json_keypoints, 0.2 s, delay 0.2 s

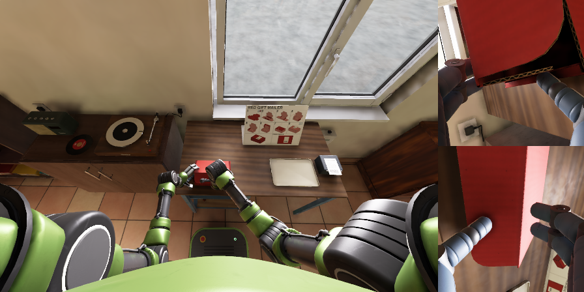R 442 17 162, 54 6 -84, 83 10 55, 40, tips 0 -29 146, 12 28 146, -12 28 147. L 488 149 113, 65 -54 -54, -42 34 -84, 54, tips 0 36 145, 12 -34 146, -12 -35 146. Base. Head 0 58. Camera 98 0 1032, 53 0 -85, 0 -100 0
{"right": {"points": [376.6, 9.8, 262.7, 416.9, 13.7, 145.8, 466.7, 19.4, 178.5], "thumb": [0.0, -29.1, 145.7], "index": [11.5, 28.1, 146.5], "middle": [-11.5, 27.7, 146.8]}, "left": {"points": [410.3, 213.6, 177.7, 472.9, 161.7, 82.1, 503.5, 136.6, 144.0], "thumb": [0.0, 35.8, 145.3], "index": [11.5, -34.1, 146.4], "middle": [-11.5, -35.5, 146.4]}, "base": [0.0, 0.0, 0.000], "head": [0.000, 1.011]}

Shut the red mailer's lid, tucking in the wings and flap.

{"right": {"points": [394.8, 9.6, 239.9, 435.0, 13.6, 123.0, 484.9, 19.4, 155.7], "thumb": [0.0, -29.3, 145.8], "index": [11.5, 28.2, 146.6], "middle": [-11.5, 27.5, 146.5]}, "left": {"points": [409.5, 214.0, 170.8, 469.0, 164.4, 68.9, 505.8, 134.1, 144.0], "thumb": [0.0, 52.4, 146.1], "index": [11.5, -31.1, 146.4], "middle": [-11.5, -35.9, 146.0]}, "base": [0.0, 0.1, 0.000]}
